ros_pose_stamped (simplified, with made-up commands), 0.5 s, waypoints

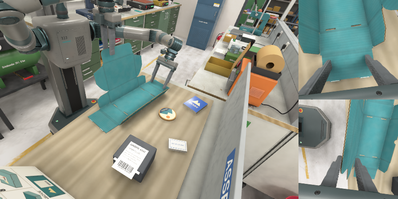R 533 -52 272, 2 0 -100, 100 -2 2, 35. L 671 223 29, -1 -43 -90, -100 1 0, 90. Base. Camera 1092 -506 584, -42 65 -64, 78 62 12
right_pose: {position: {x: 0.5331, y: -0.0520, z: 0.2717}, orientation: {x: 0.713, y: 0.701, z: 0.006, w: 0.005}}
right_gripper: {position: 0.0347}
left_pose: {position: {x: 0.6708, y: 0.2233, z: 0.0294}, orientation: {x: 0.685, y: -0.694, z: 0.156, w: 0.158}}
left_gripper: {position: 0.0899}
base: {forward: 0.0000, left: 0.0000, turn_left: 0.000}

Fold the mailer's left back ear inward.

right_pose: {position: {x: 0.5004, y: -0.1603, z: 0.2226}, orientation: {x: 0.712, y: 0.699, z: 0.047, w: -0.047}}
right_gripper: {position: 0.0000}
left_pose: {position: {x: 0.6709, y: 0.2224, z: 0.0138}, orientation: {x: 0.683, y: -0.697, z: 0.151, w: 0.155}}
